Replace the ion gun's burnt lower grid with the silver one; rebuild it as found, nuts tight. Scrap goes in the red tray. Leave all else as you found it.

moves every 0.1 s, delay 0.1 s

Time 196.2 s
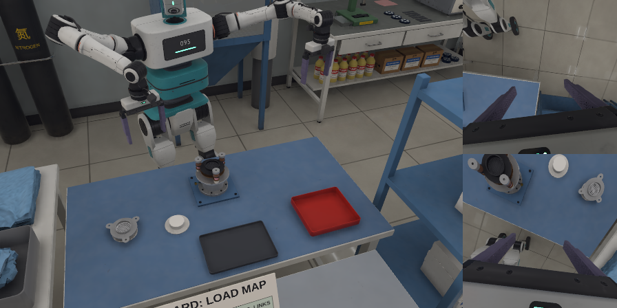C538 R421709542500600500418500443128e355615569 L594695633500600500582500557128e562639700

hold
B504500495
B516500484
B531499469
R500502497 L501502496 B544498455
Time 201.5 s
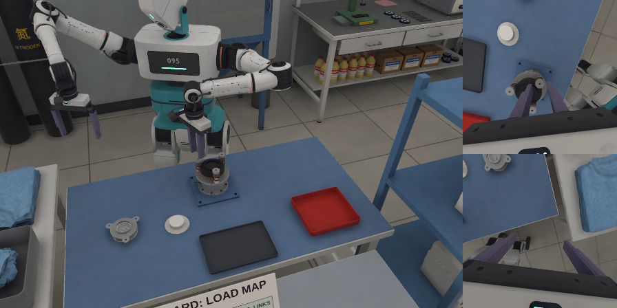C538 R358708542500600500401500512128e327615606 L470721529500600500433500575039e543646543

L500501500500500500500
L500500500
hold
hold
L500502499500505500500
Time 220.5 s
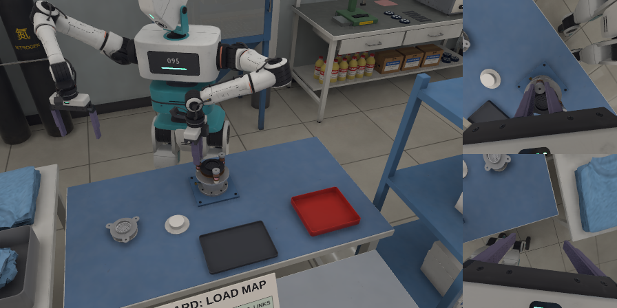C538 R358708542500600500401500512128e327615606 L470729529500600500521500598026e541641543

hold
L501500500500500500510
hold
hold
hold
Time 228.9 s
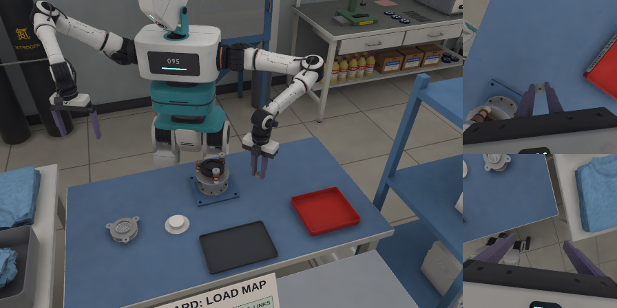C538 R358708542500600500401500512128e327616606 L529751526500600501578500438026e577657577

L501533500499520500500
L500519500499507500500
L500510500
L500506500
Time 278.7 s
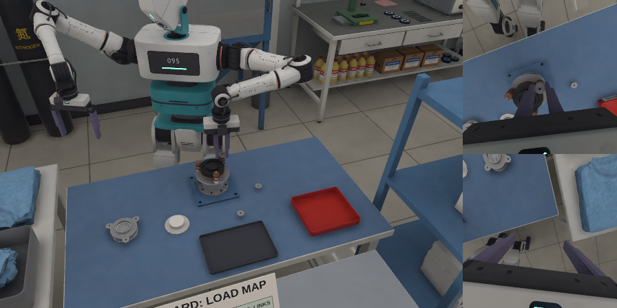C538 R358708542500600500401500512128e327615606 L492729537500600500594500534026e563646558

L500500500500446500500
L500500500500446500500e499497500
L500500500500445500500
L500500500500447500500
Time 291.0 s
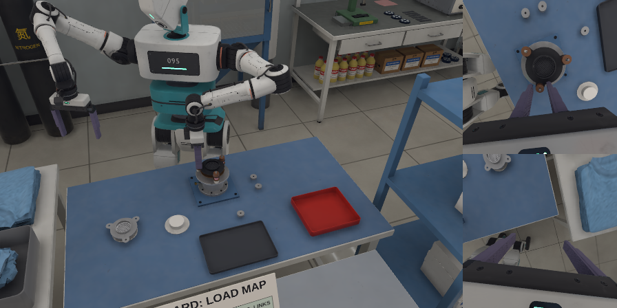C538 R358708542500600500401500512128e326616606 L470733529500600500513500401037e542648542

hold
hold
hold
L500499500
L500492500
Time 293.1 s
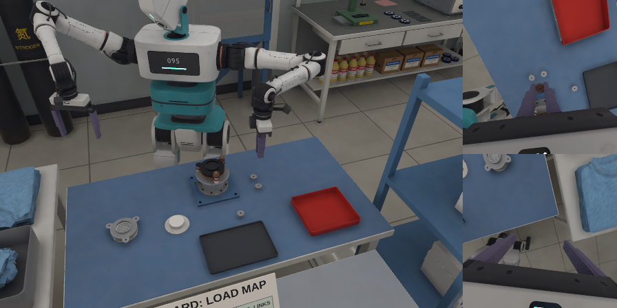C538 R358708542500600500401500512128e326616606 L533724531499600500513500401020e582656589

L526543500
L517548500
L511550500
L506550500
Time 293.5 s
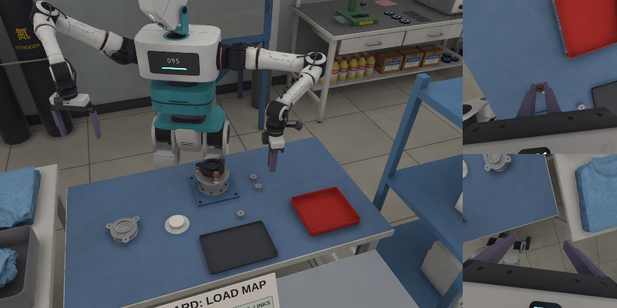C538 R358708542500600500401500512128e326616606 L542745531500600501513501401020e582659591

L502547500
L501534500e497501488
L500520500e499499492
L499510499
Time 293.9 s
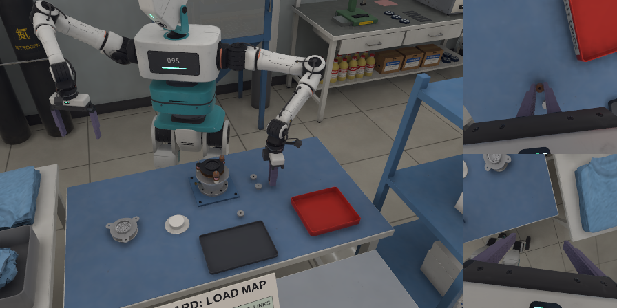C538 R358709542500600500401500512128e326615606 L543760531500600500513500401020e581660587

L500506499
hold
hold
L500501501500500500513
hold
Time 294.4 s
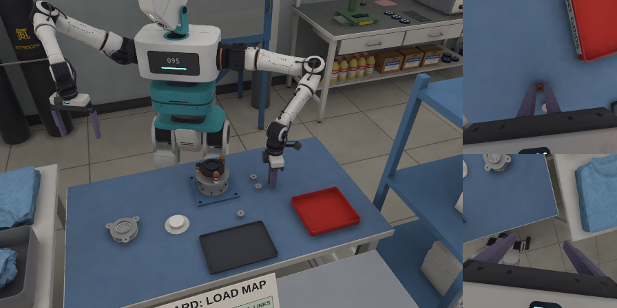C538 R358708542500600500401500512128e327615606 L543762531500600500513500401020e581661586

hold
L500500500
L500498500
L500492500
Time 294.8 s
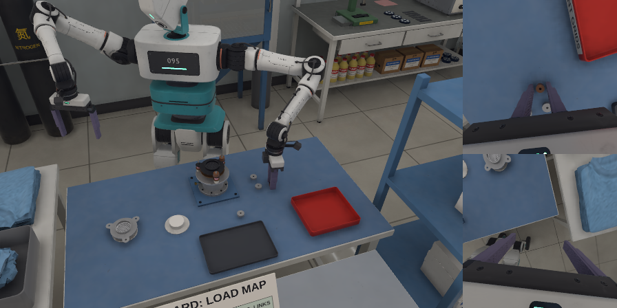C538 R358709542500600500401500512128e326616606 L543762531500600500513500401033e581661586

L500482500500501500500
L499466499500508500500
L497452499500515500500
L493446498500519500500
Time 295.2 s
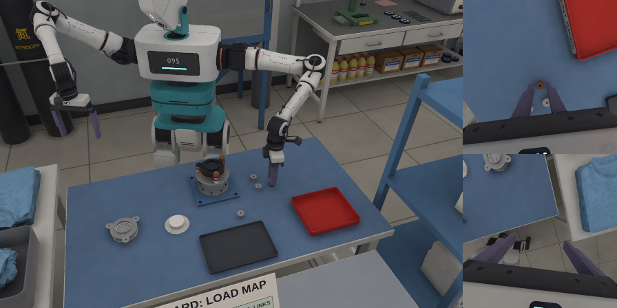C538 R358708542500600500401500512128e326616606 L542751531500600500505500400033e582659591

L487447496500520500500
L479451493501519500500
L469458491501520500500
L459472487500520500500e485481464
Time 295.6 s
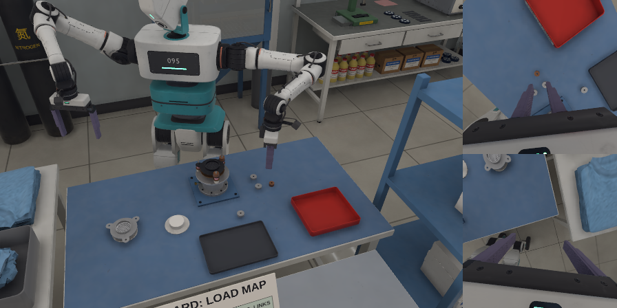C538 R358708542500600500401500512128e327615606 L535728528500600500475499403033e581656586

L451486485500519500500
L448495484500519500500
L447500484500519500500
L447500483500519500500
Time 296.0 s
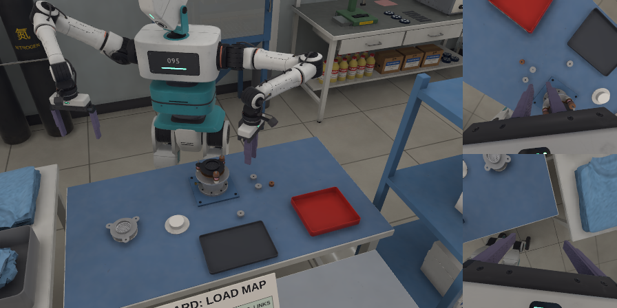C538 R358709542500600500401500512128e327615606 L514723522500600500447500415033e570649566

L447501484500520501500
L451509485500520501500e465496466
L458517487500517501500e466499471
L476522492499510501500e480507483
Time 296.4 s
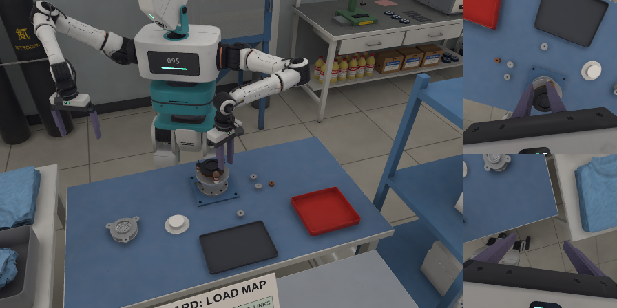C538 R358709542500600500401500512128e327615606 L491725515500600501425501434033e554647550

L493522497499504501500e494510494
L501514500
L501505500
hold
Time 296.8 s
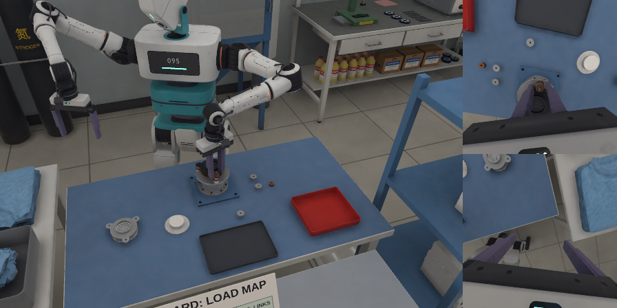C538 R358708542500600500401500512128e327615606 L487732514500600500420500439033e552650548

hold
L501501500
hold
L500500500
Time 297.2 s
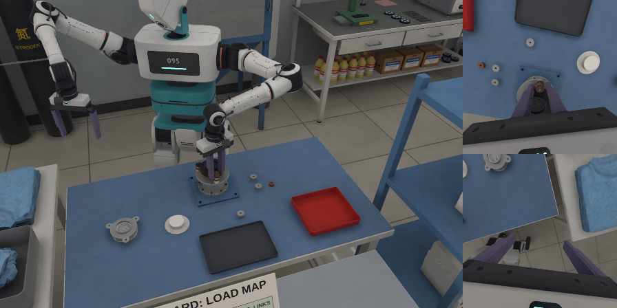C538 R358708542500600500401500512128e326615606 L488733514500600500421500439033e552650549

hold
L500500500500500500467
L500500500
hold
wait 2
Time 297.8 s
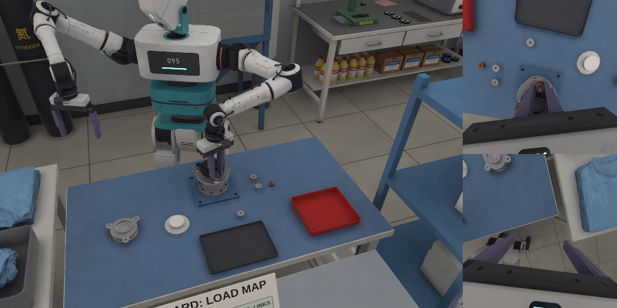C538 R358708542500600500401500512128e326616606 L487733514500600500421500439020e552650549

hold
L500495500
L500488500
L500482500
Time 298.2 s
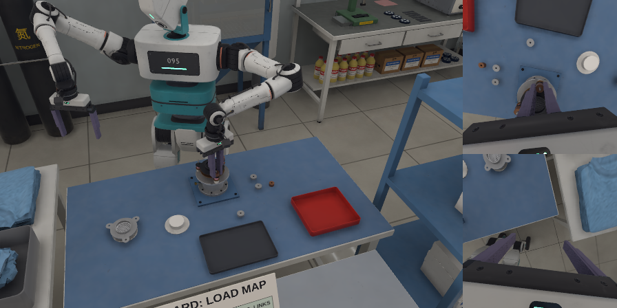C538 R358709542500600500401500512128e326615606 L487730513499600500421499439019e553649549

L500478500
L508478500
L524482500
L538487499
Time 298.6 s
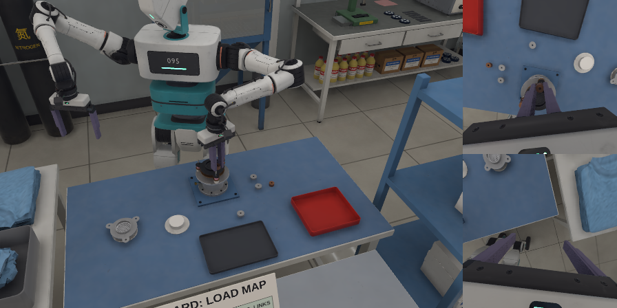C538 R357709542500600500401500512128e326616606 L492721513500600500421499439019e557646552

L546495499e527501525
L549500499e526502527
L549501499
L548507498
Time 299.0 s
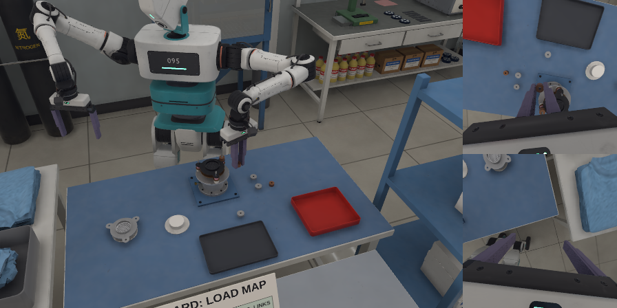C538 R358709542500600500401500512128e326616606 L513720513499600500421499439019e569648565

L544518499
L537530500
L527539499
L518544499
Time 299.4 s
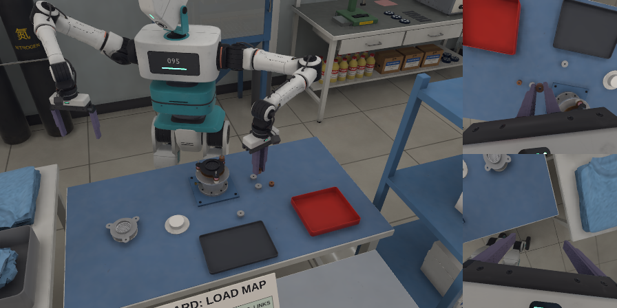C538 R358708542500600500401500512128e326616606 L529732513499600500421500439019e574654572

L512547499e500510499
L507549499e496508493
L504548500
L502539500
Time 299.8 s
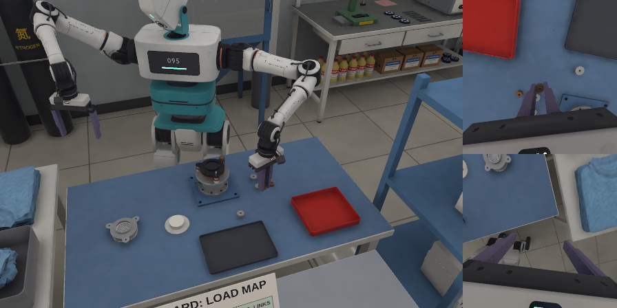C538 R358709542500600500401500512128e326615606 L533754513500600500421500439019e573659570

L500525500
L500514500
L500508500
L499505500
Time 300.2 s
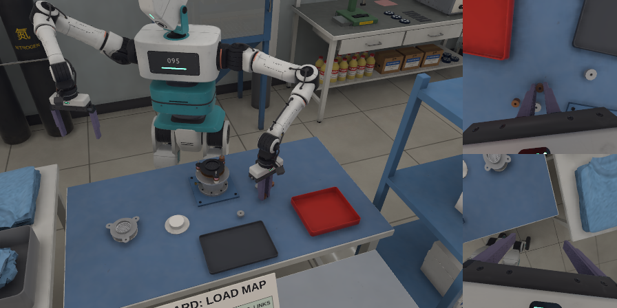C538 R358708542500600500401500512128e326615606 L534762513500600500421500439019e572661568

hold
hold
L500501500500500500514
hold
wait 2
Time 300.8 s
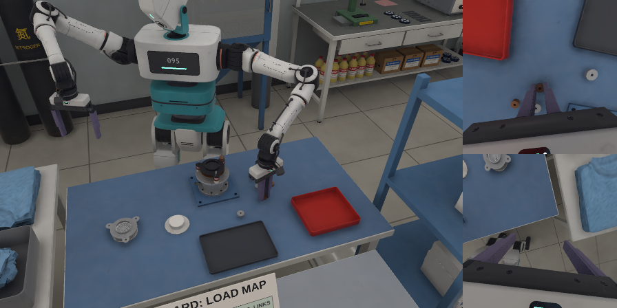C538 R358709542500600500401500512128e326615606 L534762513500600500421500439030e572661568

L500499500
L500492500
L500482500500501500500
L499468501500508500500
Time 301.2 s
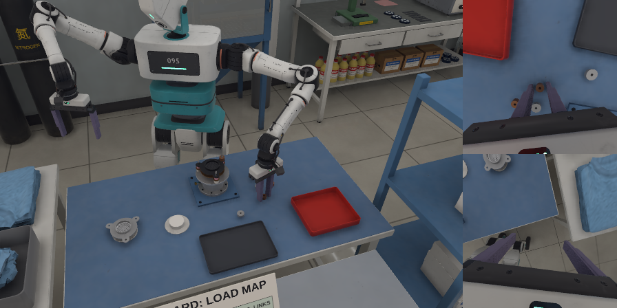C538 R358709542500600500401500512128e326615606 L534760513500600500420500439033e573660569

L498457502500515500500
L495453503500519500500
L492453504501520500500e502485505
L487454507501519500500
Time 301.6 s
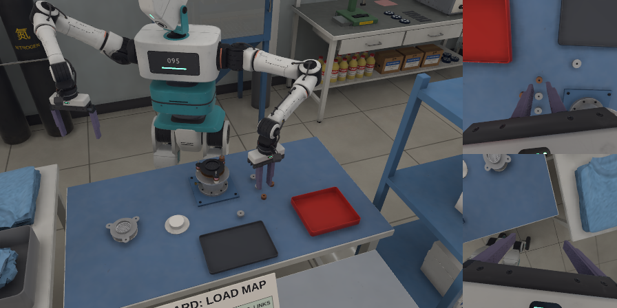C538 R358708542500600500401500512128e326615606 L532741514500600499409499459033e575655573

L481458511500519499500
L473468517500519499500
L465477521501519500500
L460488523501520500500
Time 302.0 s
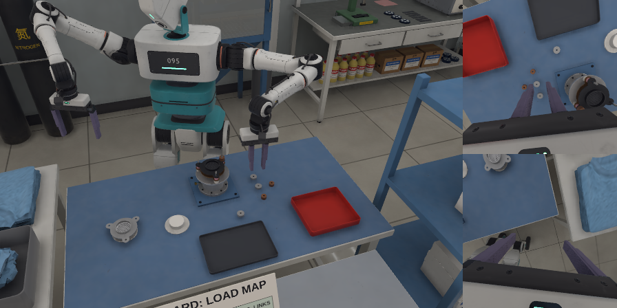C538 R358708542500600500401500512128e326615606 L522724519500600499401500488033e574651572

L458497524501520500500
L458501525501519501500e488492483
L459502525501519501500
L462509523500519500500
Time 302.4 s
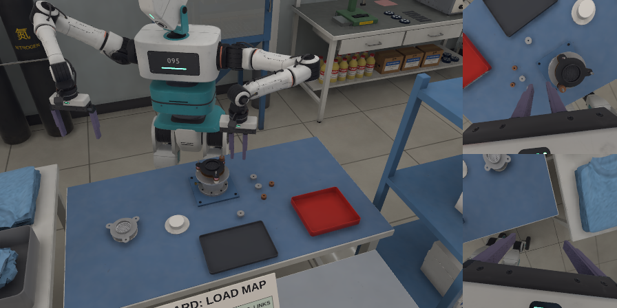C538 R358708542500600500401500512128e327615606 L504723530500600500402500518033e568648564

L467517519500517501500
L481522511501511501500
L494521503
L499514500
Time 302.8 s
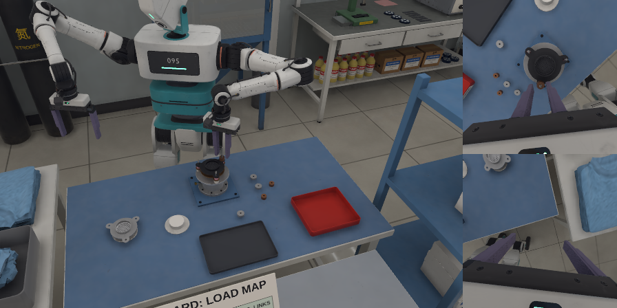C538 R358709542500600500401500512128e327615606 L492730537501600500408500539033e563650558

L500506500
hold
hold
L501500500500500500467
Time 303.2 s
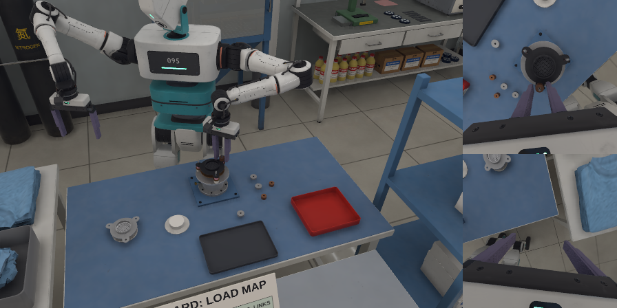C538 R358708542500600500401500512128e326615606 L492733537500600500408500538033e563651557

hold
L500500500
hold
L500499500
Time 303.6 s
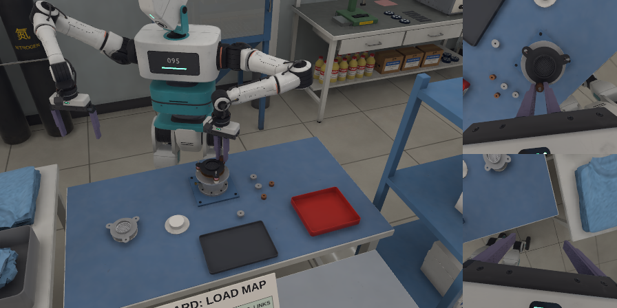C538 R358708542500600500401500512128e326615606 L492733537500600500408500538021e563651558

L500492500
L500484500
L500479500e501489503
L502477497500498500500e501488504
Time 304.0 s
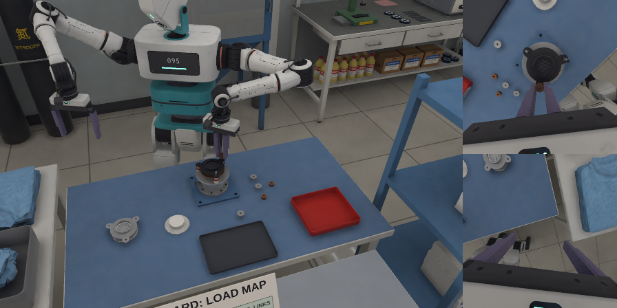C538 R358709542500600500401500512128e326616606 L492727537500600500408500538021e563648558

L511480485500491500500
L521484472500483500500
L528491463500478500500
L531498458500477500500
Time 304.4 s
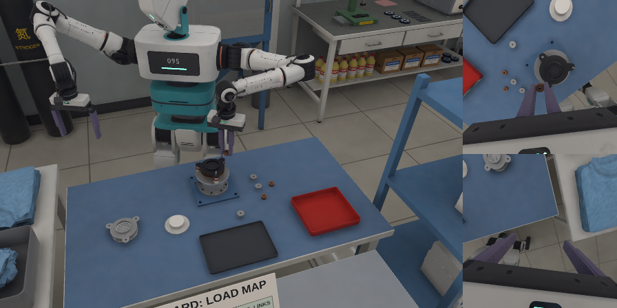C538 R358708542500600500401500512128e327616606 L500720526499600500401499517021e566647562

L533501456500476499500
L533501456499476499500e499499499
L531507458499477499500
L529516460499477499500
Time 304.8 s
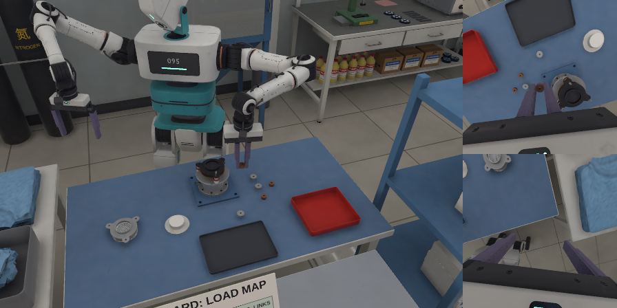C538 R358708542500600500401500512128e326616606 L515721507499600501402500480021e566648561

L524531468499476499500
L518543476499476499500
L512551484499477499500e494515492
L507554489498477500500e493516491
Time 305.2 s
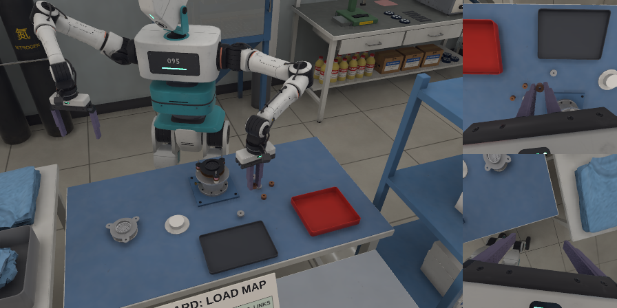C538 R358708542500600500401500512128e326616606 L523738496500600501415501447021e563654557

L503554494499477500500
L501550498499479500500
L500537499499487500500
L500521500
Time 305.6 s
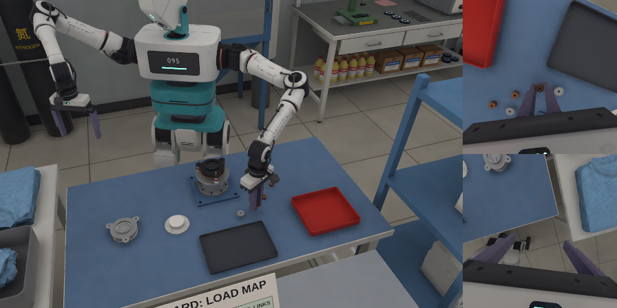C538 R358709542500600500401500512128e326615606 L524759494500600500434500425021e560662554

L499510500
L500506500
L500503500
hold
